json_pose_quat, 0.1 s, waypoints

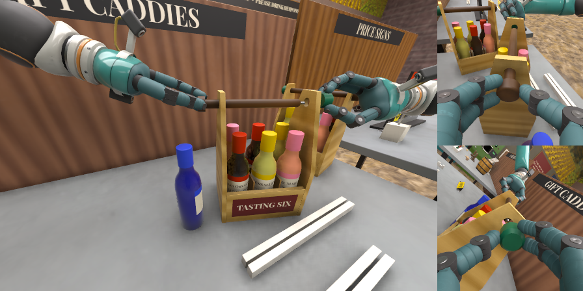R 452 -298 247, 10 99 0, 64 -6 77, 20, tips 0 -19 145, 12 16 146, -12 20 146. L 471 -34 250, -4 -93 -38, -100 4 1, 18, tips 0 18 145, 12 -16 146, -12 -18 146. Base. Head -11 26. Camera 198 -18 293, 88 -18 -43, -20 -98 0
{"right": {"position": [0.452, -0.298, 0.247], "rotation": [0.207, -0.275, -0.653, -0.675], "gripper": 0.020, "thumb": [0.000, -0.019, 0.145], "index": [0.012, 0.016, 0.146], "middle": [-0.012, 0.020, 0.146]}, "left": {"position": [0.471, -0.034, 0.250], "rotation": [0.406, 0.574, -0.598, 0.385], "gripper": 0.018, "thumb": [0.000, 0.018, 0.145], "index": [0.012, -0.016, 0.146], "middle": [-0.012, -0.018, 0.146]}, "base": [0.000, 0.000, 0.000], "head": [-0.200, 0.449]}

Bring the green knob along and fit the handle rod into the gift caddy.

{"right": {"position": [0.452, -0.299, 0.248], "gripper": 0.005, "thumb": [0.000, 0.002, 0.136], "index": [0.012, 0.002, 0.141], "middle": [-0.012, 0.000, 0.138]}, "left": {"position": [0.470, -0.046, 0.249], "rotation": [0.408, 0.575, -0.594, 0.388], "gripper": 0.004, "thumb": [0.000, -0.002, 0.136], "index": [0.012, -0.004, 0.142], "middle": [-0.012, 0.002, 0.138]}, "head": [-0.197, 0.449]}
